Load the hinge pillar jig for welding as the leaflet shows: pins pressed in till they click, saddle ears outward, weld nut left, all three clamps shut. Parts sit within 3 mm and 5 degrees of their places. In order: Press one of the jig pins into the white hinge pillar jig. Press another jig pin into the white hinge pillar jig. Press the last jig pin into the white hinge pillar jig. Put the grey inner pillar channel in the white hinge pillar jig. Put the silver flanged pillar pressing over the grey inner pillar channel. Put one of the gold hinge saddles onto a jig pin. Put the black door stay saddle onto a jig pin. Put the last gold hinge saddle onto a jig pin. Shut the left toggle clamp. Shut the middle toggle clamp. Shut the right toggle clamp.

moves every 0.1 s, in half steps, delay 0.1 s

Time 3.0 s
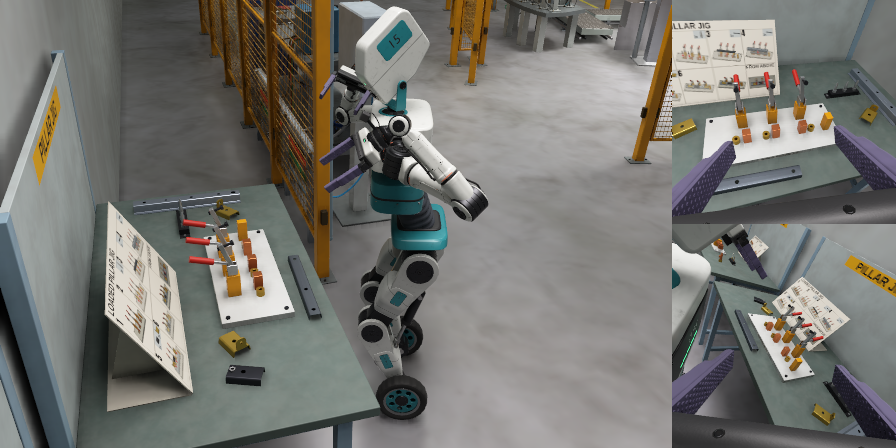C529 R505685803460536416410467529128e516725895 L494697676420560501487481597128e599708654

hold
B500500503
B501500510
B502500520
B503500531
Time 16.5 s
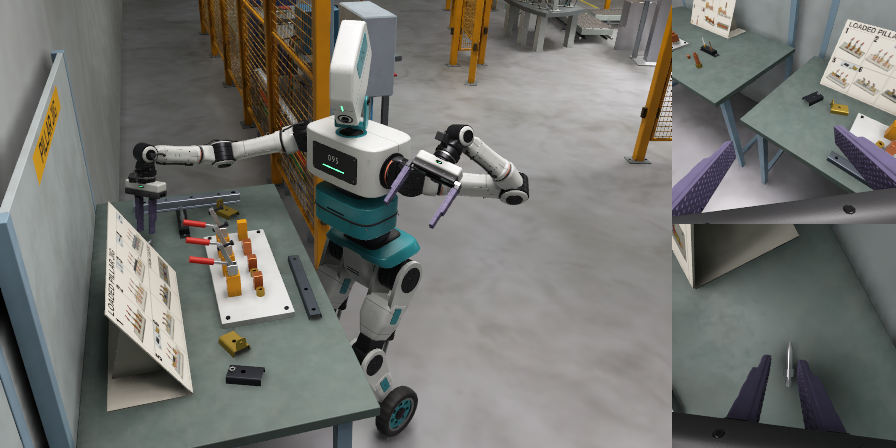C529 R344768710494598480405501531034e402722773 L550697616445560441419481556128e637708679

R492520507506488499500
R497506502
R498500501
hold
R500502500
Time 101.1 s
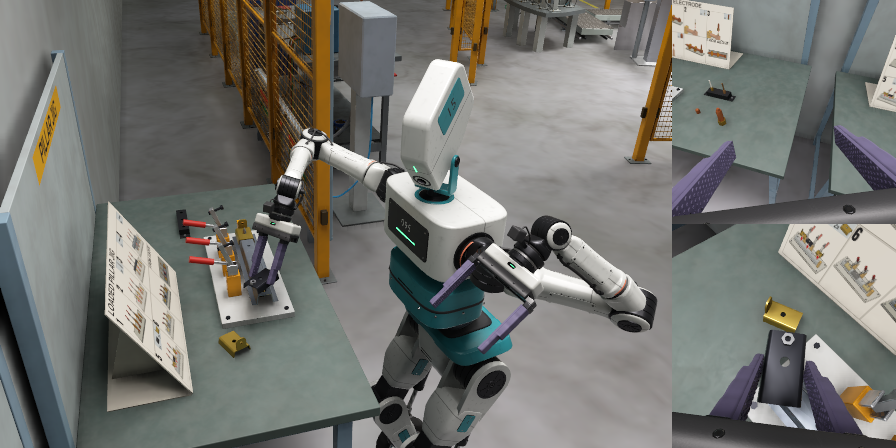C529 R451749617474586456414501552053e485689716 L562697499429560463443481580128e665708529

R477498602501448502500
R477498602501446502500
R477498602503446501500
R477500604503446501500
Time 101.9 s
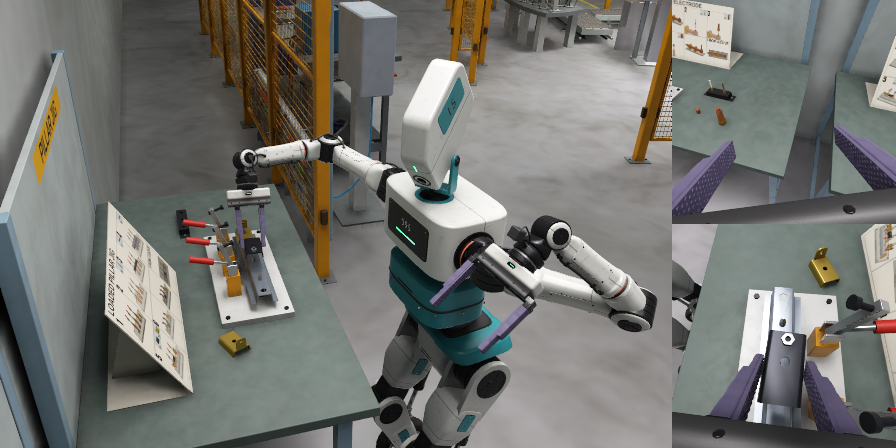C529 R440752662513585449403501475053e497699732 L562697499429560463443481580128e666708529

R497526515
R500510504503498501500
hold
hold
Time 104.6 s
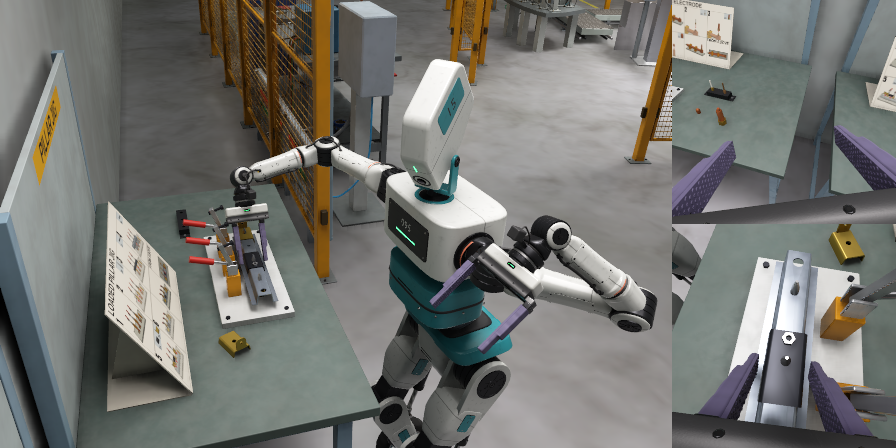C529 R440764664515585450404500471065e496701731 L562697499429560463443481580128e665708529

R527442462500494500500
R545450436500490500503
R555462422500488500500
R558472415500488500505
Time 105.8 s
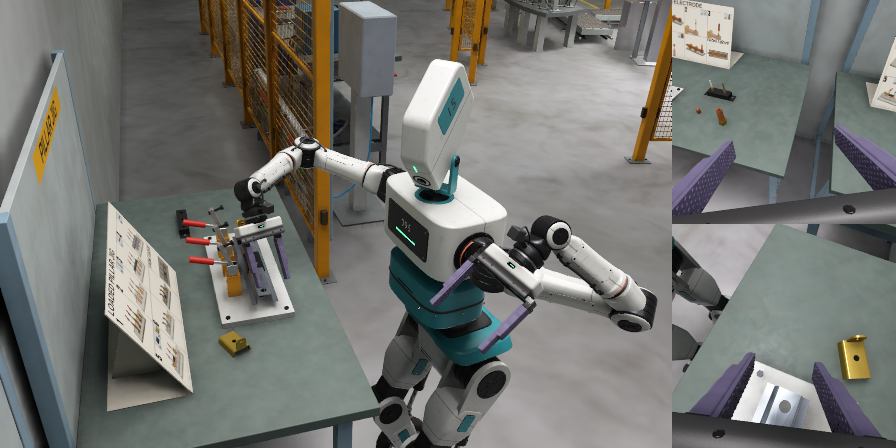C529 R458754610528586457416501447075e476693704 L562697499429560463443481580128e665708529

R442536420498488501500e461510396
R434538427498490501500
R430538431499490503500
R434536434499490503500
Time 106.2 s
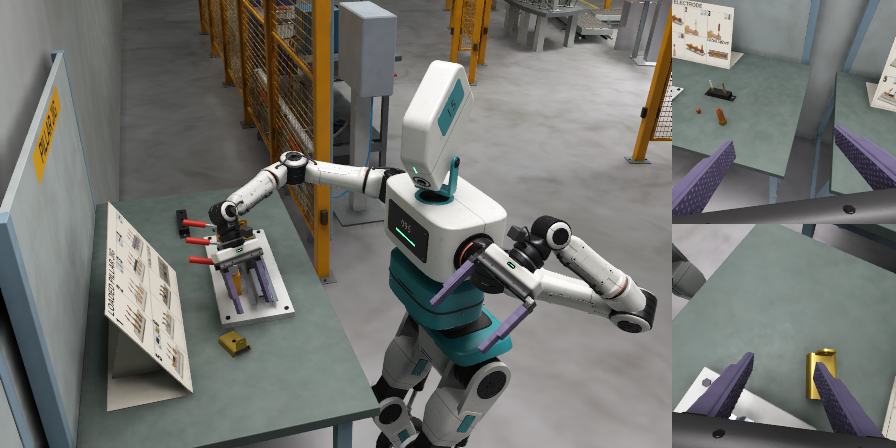C529 R447761595532585459420501440078e470696686 L562697499429560463443481580128e665708528

R445530446499494503500
R458524461499496503503
R475514480
hold
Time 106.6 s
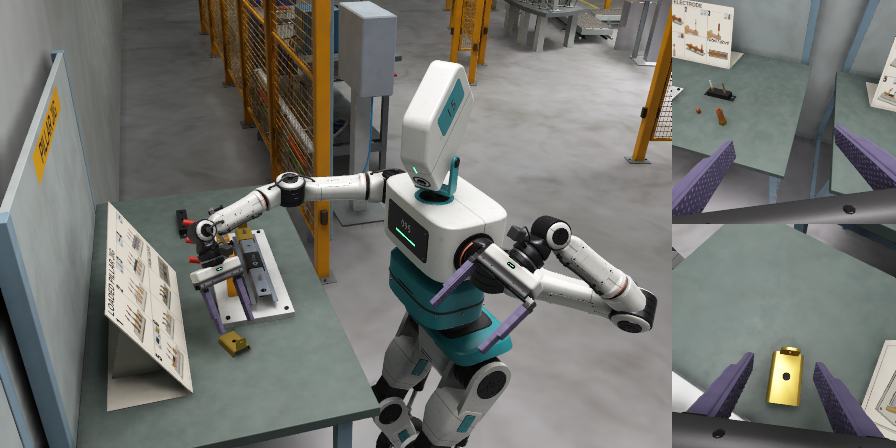C529 R437766584534585461423501436078e469702662 L562697499429560463443481580128e665708528

hold
hold
hold
hold
R495522503
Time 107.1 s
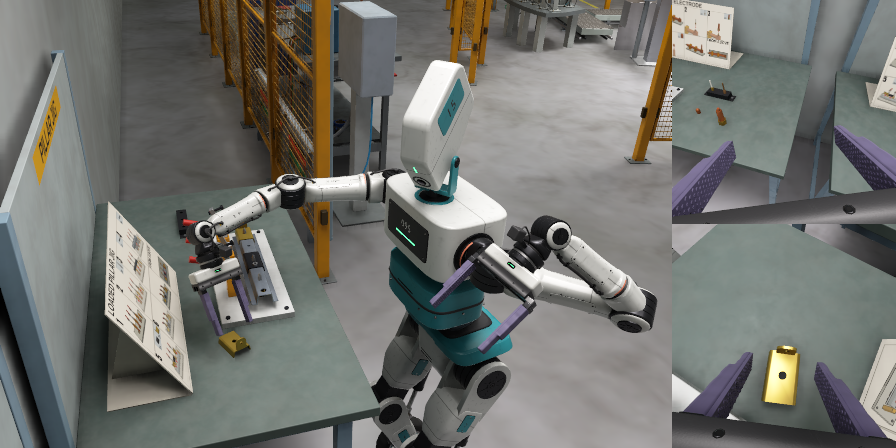C529 R436767583533586460423500436081e470703660 L562697499429560463443481580128e665708528

R493542504
R495550503
R497546499
R499540498
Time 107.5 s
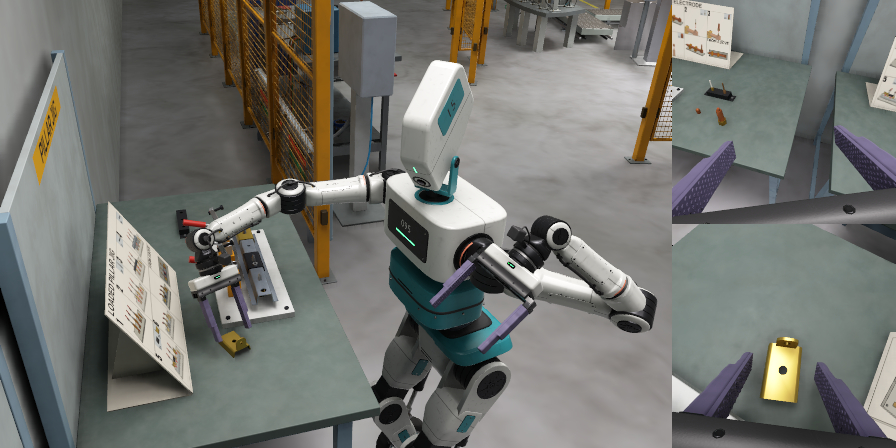C529 R435774584533586460423500436081e470707659 L562697499429560463443481580128e665708528

R500532500
R500518500
hold
hold
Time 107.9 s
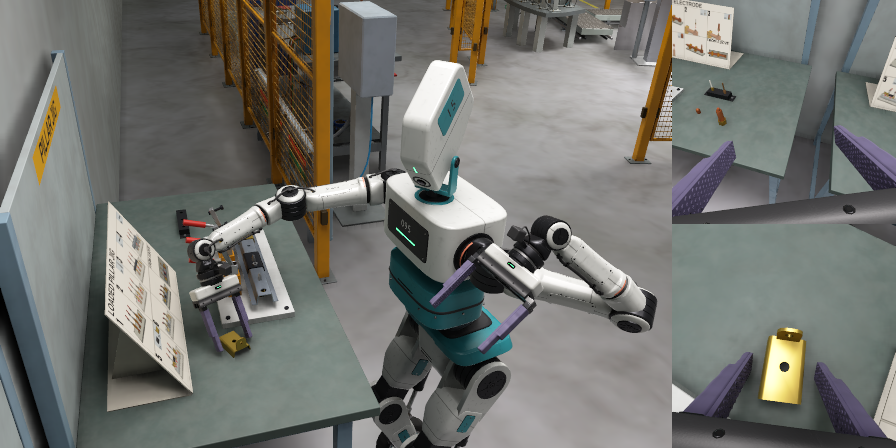C529 R435781584533586460423500436081e470711657 L562697499429560463443481580128e665708528

hold
R500498500500500500460
R500498500500500500460
R500500500500500500460
R500500500500500500460
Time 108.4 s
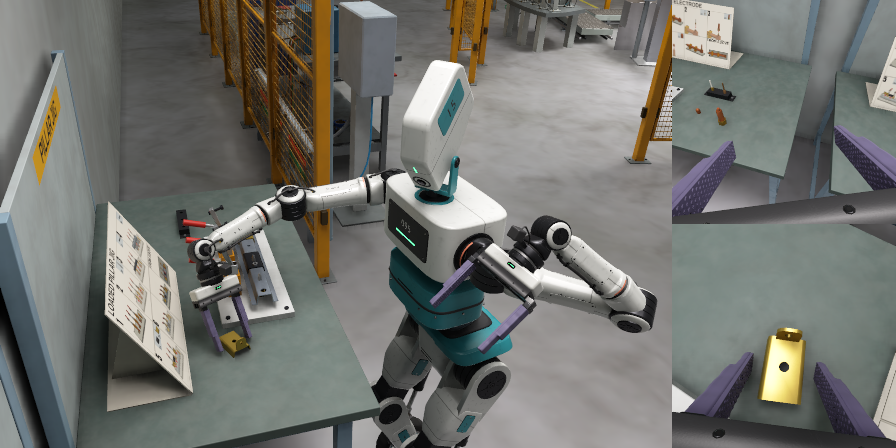C529 R435781584533586460423500436069e470711657 L562697499429560463443481580128e665708528

R500500500500500500490
R500500500500500500490
R500500500500500500490
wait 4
R505476502
R512448505
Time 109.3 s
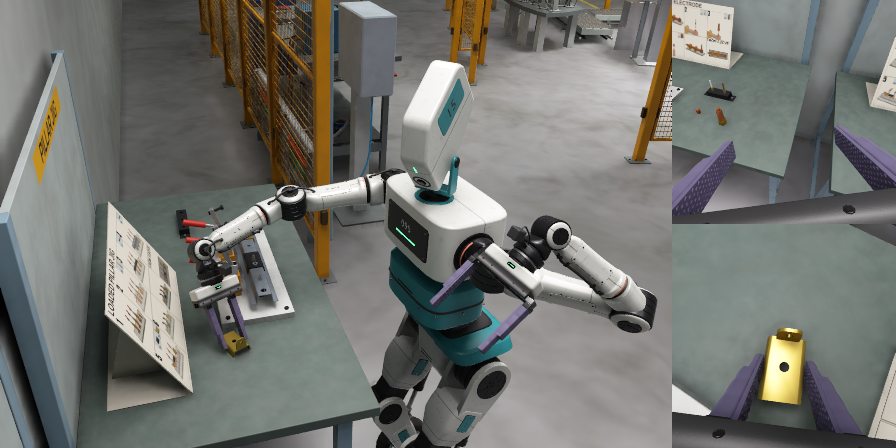C529 R435780584533586461423500436053e470711657 L562697499429560463443481580128e665708528

R523426521500506500500
R537420539500510500500e495438599
R547422552499512498500
R550430557499514498500
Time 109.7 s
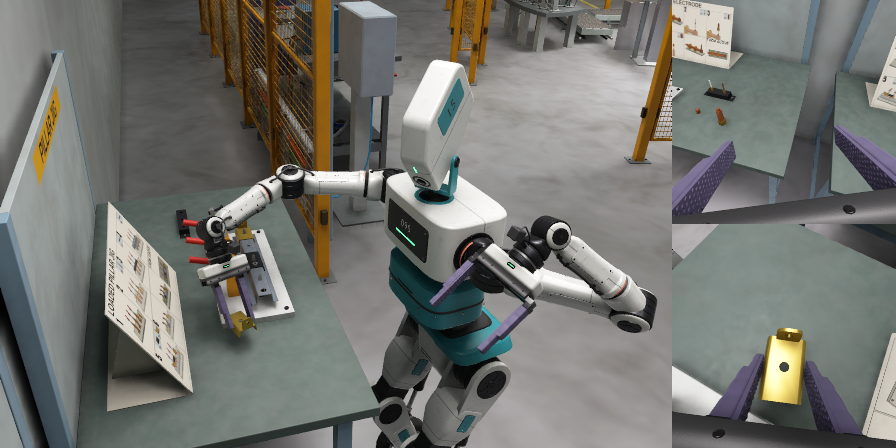C529 R441765590530586459420499440053e469701672 L562697499429560463443481580128e665708528

R547438565499516498500
R542442573501516497500
R532450583501516497500
R521460591499518498500
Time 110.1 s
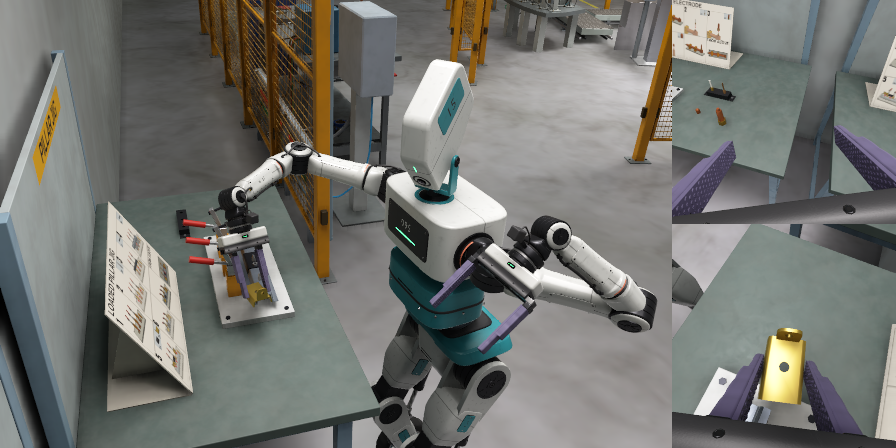C529 R450751605524586456413499451053e473692695 L562697499429560463443481580128e665708529

R506474597499520498500
R493488600501520497500
R484508598501518497500
R480526591499518498500e544518558
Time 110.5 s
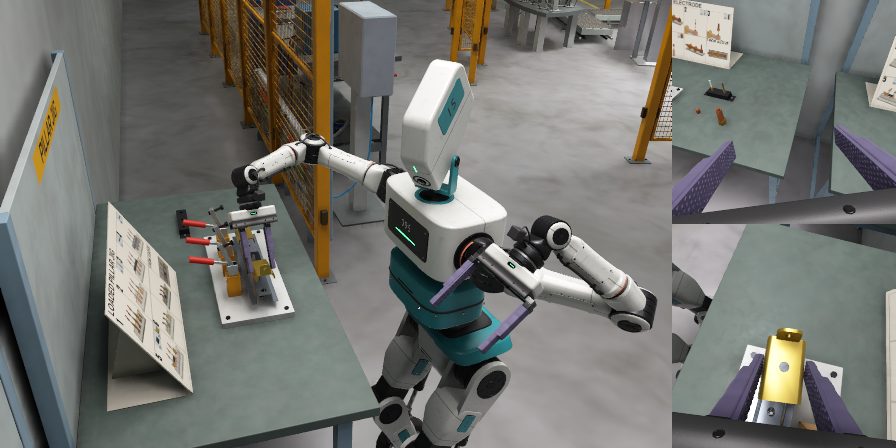C529 R450748628517586451406499466053e486694719 L562697499429560463443481580128e665708529

R485538563500512500500
R491538530
R498528508502502499500
R498508501
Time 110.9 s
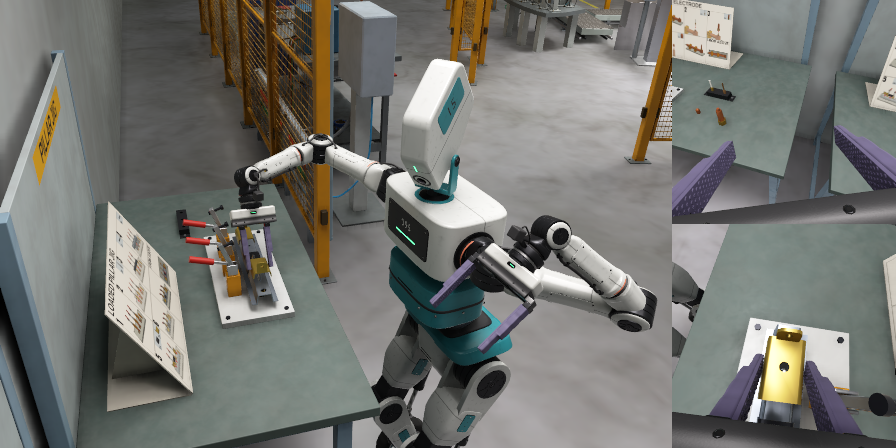C529 R448755637515586451404500471053e490696725 L562697499429560463443481580128e665708529

hold
hold
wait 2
R498504501
R497512502
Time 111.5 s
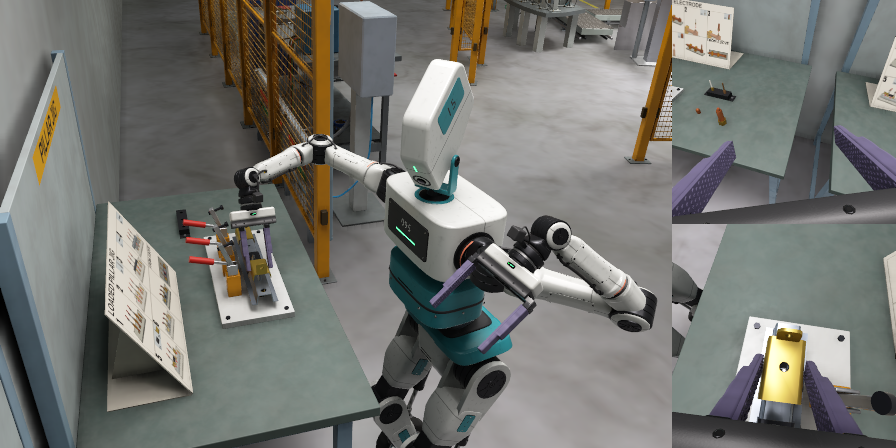C529 R448755637515586451404500472053e490696725 L562697499429560463443481580128e665708529

R498516501
R500518500
R500522500
R500524500
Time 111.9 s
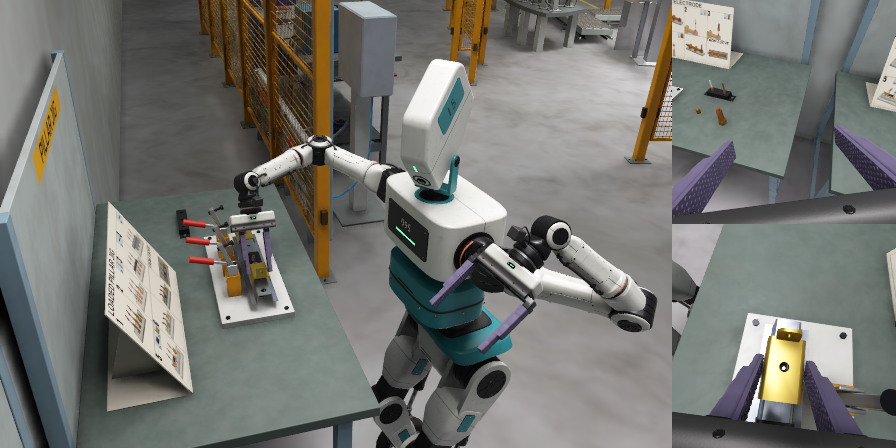C529 R447759637515586451404500472053e490697725 L562697499429560463443481580128e665708529

R500524500
R500524500
R500522500
R500520500
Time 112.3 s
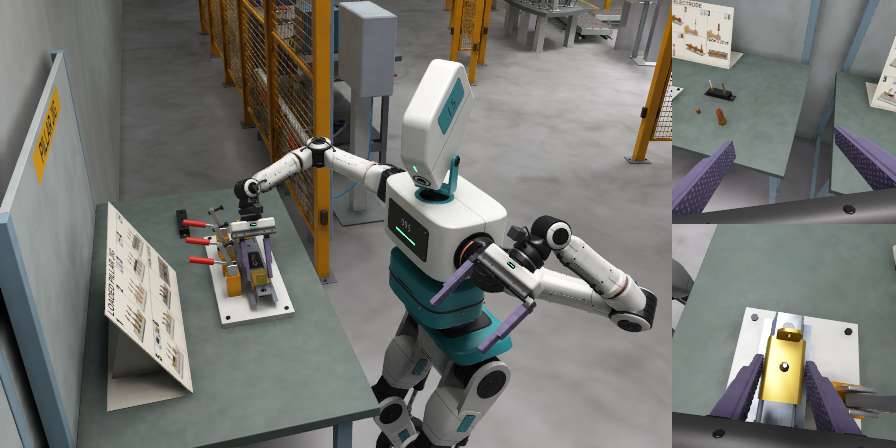C529 R447765637515586451404500472053e489699724 L562697499429560463443481580128e665708529

R500512500
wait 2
R501506502500500500511
R501504502
hold
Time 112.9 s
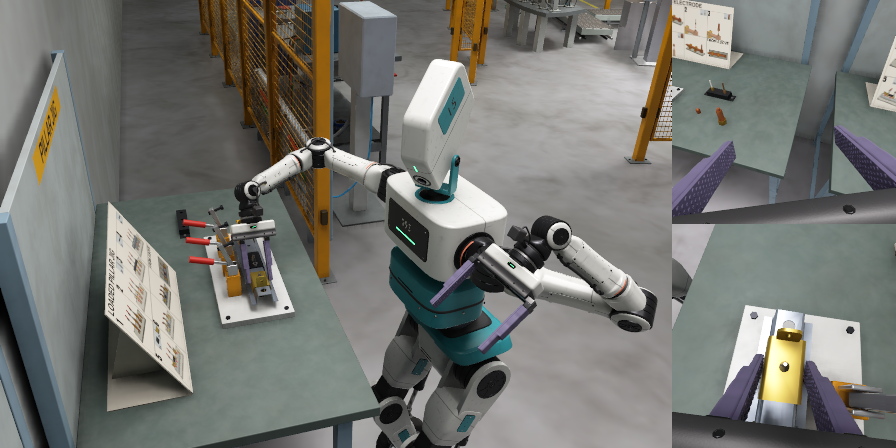C529 R447766637515586450404500472053e489699724 L562697499429560463443481580128e666708529

hold
hold
hold
hold
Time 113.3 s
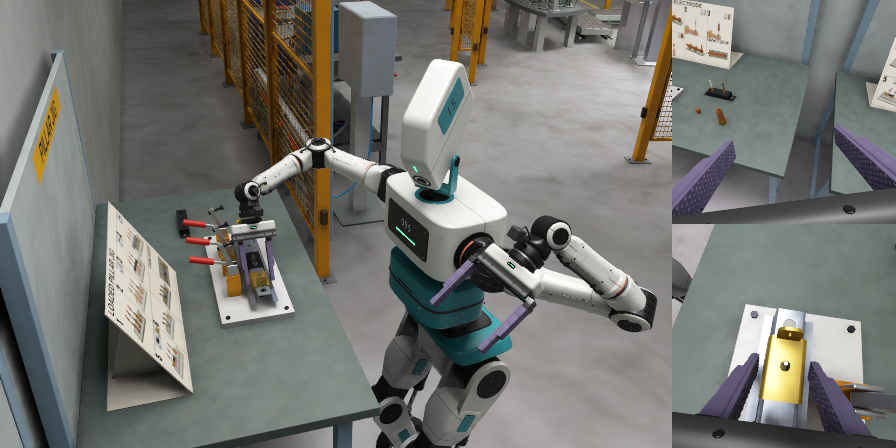C529 R447767637515586450404500472064e489700724 L562697499429560463443481580128e665708529

hold
R502474499
R503446496
R502424495e502476499
R498408492500504500500e500470496
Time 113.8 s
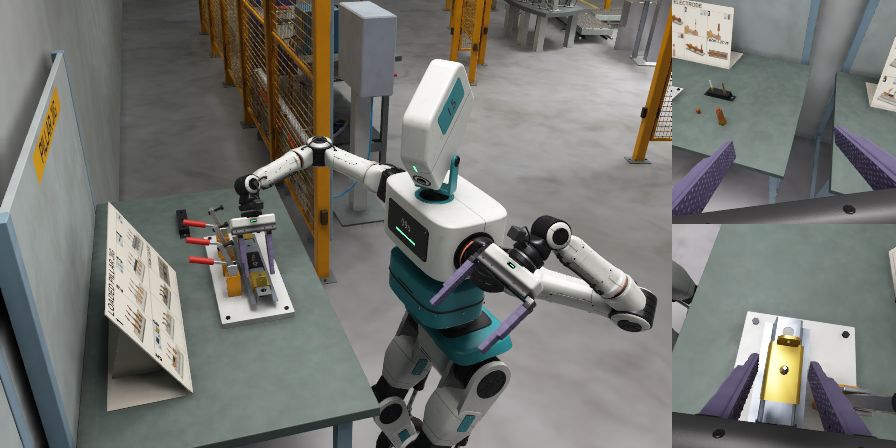C529 R448756637514586450404500472064e490697725 L562697499429560463443481580128e665708529

R492402486500510500500e498468492
R486406478500518500497
R475418463502530499500
R465432453502540499500
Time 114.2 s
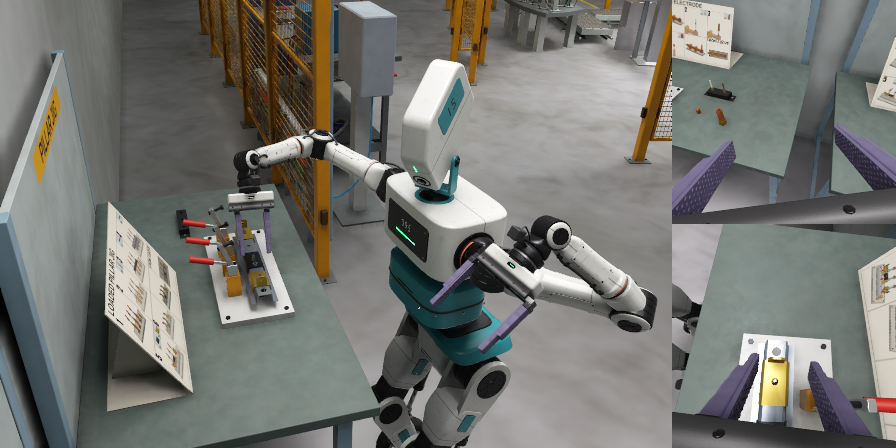C529 R444736632507586449401500486061e488690722 L562697499429560463443481580128e665708529

R458452457500546500497
R455468468498548501495
R452482479500550500500
R449490487501550502500
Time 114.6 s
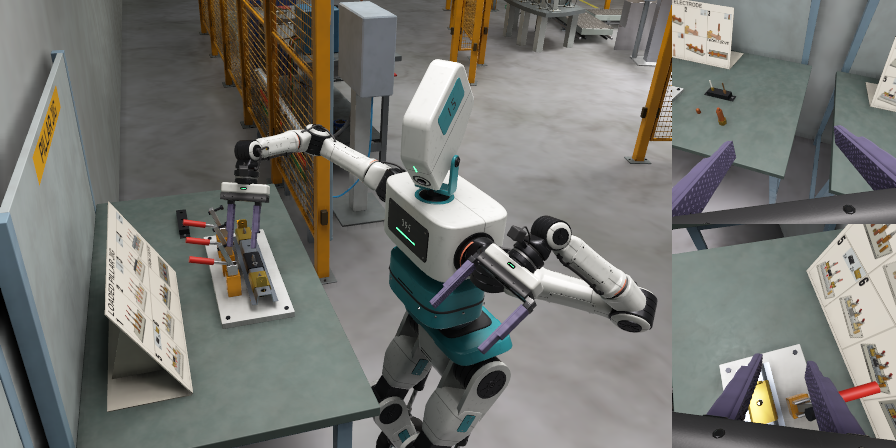C529 R436728625492586450401500517056e486686718 L562697499429560463443481580128e665708529

R450498496501550502500
R449504503500550500495e498482488
R448508508500550500500
R446512514500550500500
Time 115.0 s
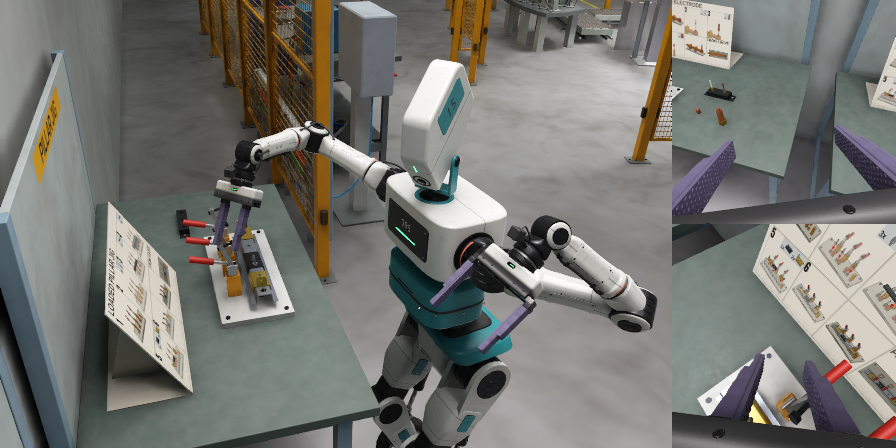C529 R425728624474586457415500553051e485682714 L562697499429560463443481580128e665708529

R447516516500550500500
R447520520501550502496
R447522520501550502500
R450526521500550500500
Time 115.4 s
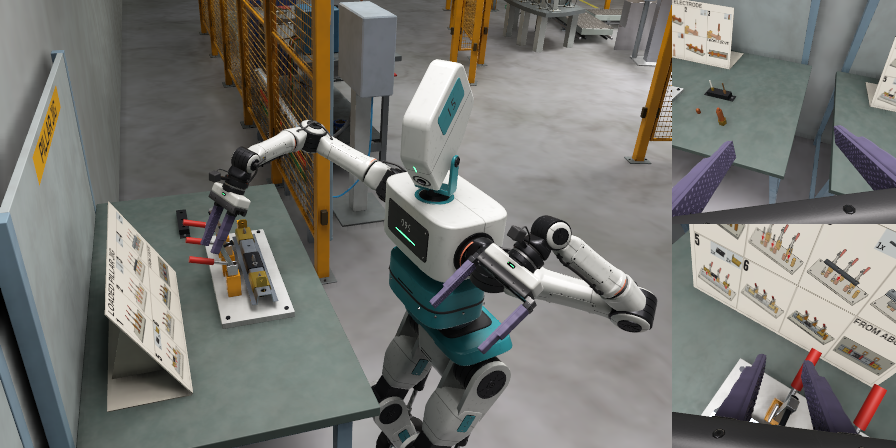C529 R413732627460587470441500581047e483680710 L562697499429560463443481580128e665708529

R453540519500548500500
R458556519500542500500e484496468
R474558510500524500500e488504479
R490546503501508502497
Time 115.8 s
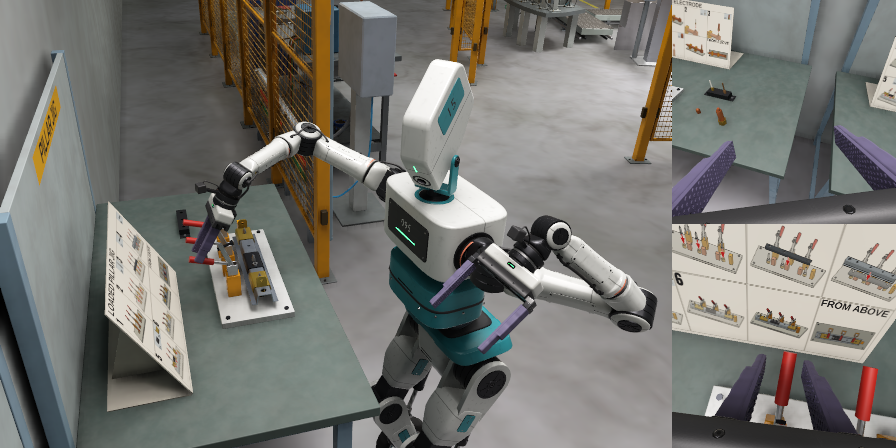C529 R403743631453587485471500596047e479679702 L562697499429560463443481580128e665708529

R501528502
hold
R500500500
R500500500
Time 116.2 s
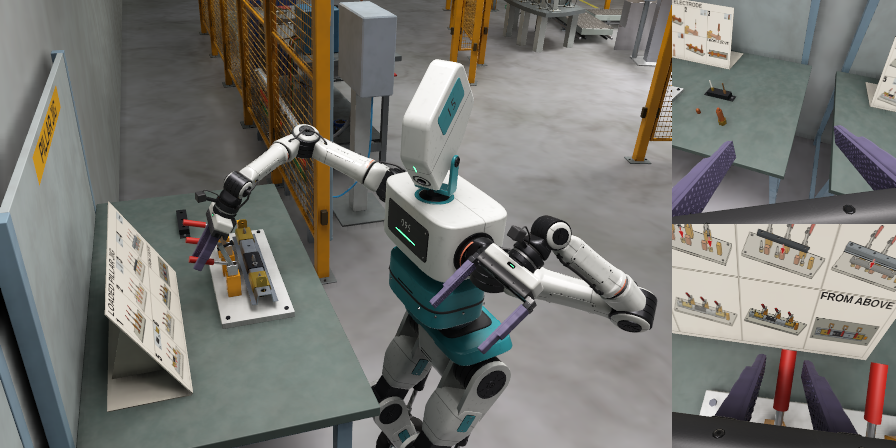C529 R403747631452587486471500596045e479680702 L562697499429560463443481580128e665708529

hold
hold
R499498503500500500460
R496498505500502500460
R497498502500502500477
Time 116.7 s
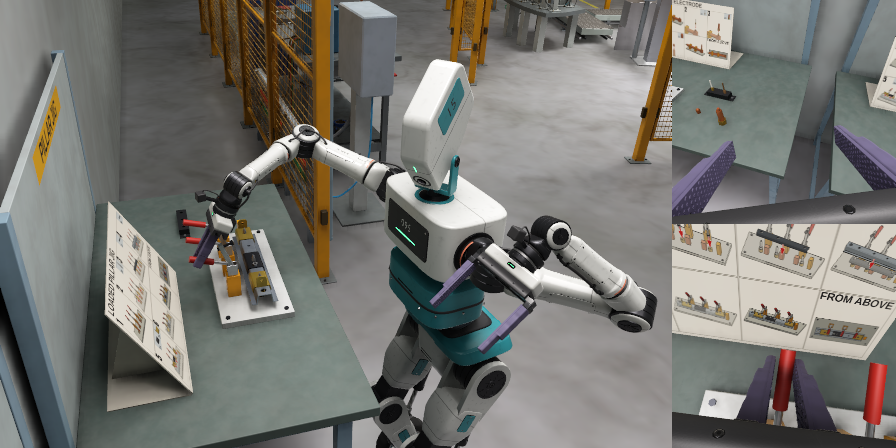C529 R403747632452587486472499596019e479681702 L562697499429560463443481580128e665708529

R497496499
R503488501
R510474501
R521458505
R532450508
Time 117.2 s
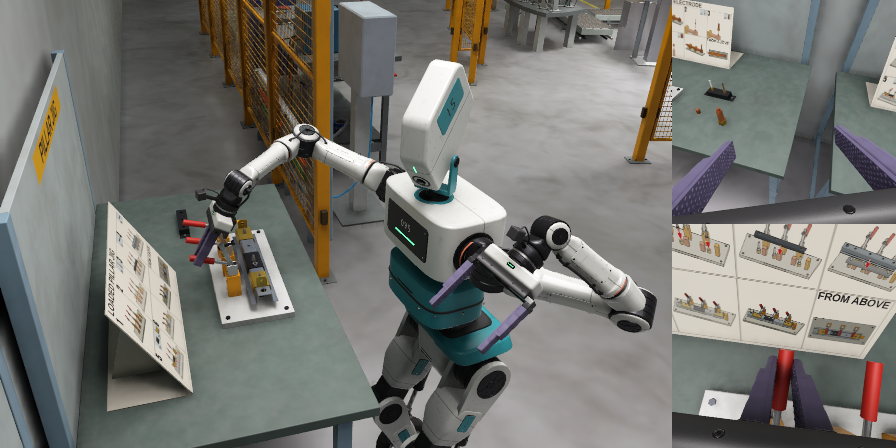C529 R404744632452586487472499596019e480679704 L562697499429560463443481580128e665708529

R543450511
R549456514
R557460516
R562470516
